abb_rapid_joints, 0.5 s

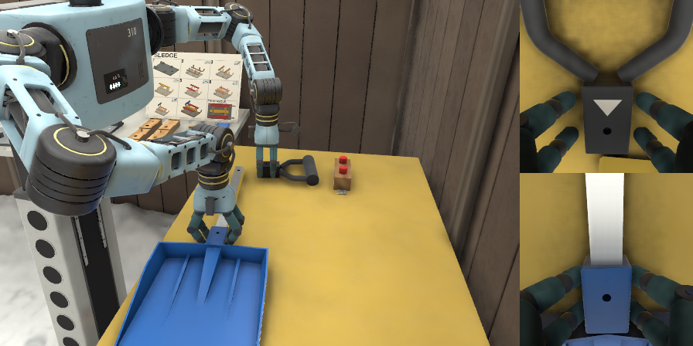R joints 71 39 -99 118 66 -79 71, 356 -98 875, 0 0 -100, 98 19 0, 31, tips 19 -23 130, 19 24 131, -19 24 131, -19 -23 131. L joints 88 69 -118 123 -108 66 -15, 358 264 875, 0 0 -100, 29 -96 0, 52, tips 18 33 131, 19 -34 131, -19 -35 131, -19 35 131. Torso joints 759. Base. Camera 659 -786 1409, -26 85 -45, 96 29 0
T_ROB_R: MoveAbsJ [70.6,39.3,-99.0,117.7,66.0,-78.7,71.1], vmax, fine, tool0;
T_ROB_R: g_MoveTo 30.6;
T_ROB_R: Set_thumb [18.6,-23.2,129.7];
T_ROB_R: Set_index [18.6,23.6,130.7];
T_ROB_R: Set_middle [-18.6,23.7,130.7];
T_ROB_R: Set_ring [-18.6,-23.1,130.6];
T_ROB_L: MoveAbsJ [87.5,69.0,-117.8,123.5,-108.5,65.9,-14.6], vmax, fine, tool0;
T_ROB_L: g_MoveTo 51.7;
T_ROB_L: Set_thumb [18.5,33.5,131.0];
T_ROB_L: Set_index [18.6,-34.4,131.3];
T_ROB_L: Set_middle [-18.6,-34.6,131.0];
T_ROB_L: Set_ring [-18.6,34.5,131.1];
Set_torso [759.1];
Set_base [0.0,0.0,0.0];

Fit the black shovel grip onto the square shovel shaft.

T_ROB_R: MoveAbsJ [70.6,39.4,-98.9,117.7,66.3,-78.7,70.9], vmax, fine, tool0;
T_ROB_R: g_MoveTo 15.4;
T_ROB_R: Set_thumb [18.6,9.0,114.5];
T_ROB_R: Set_index [18.6,-25.2,94.8];
T_ROB_R: Set_middle [-18.6,-25.0,94.9];
T_ROB_R: Set_ring [-18.6,25.0,95.6];
T_ROB_L: MoveAbsJ [87.5,69.0,-117.6,123.3,-108.3,65.9,-14.4], vmax, fine, tool0;
T_ROB_L: g_MoveTo 50.8;
T_ROB_L: Set_thumb [18.5,33.5,130.9];
T_ROB_L: Set_index [18.6,-33.4,131.3];
T_ROB_L: Set_middle [-18.6,-33.3,131.2];
T_ROB_L: Set_ring [-18.6,34.3,130.9];
Set_base [-0.1,0.1,0.0];
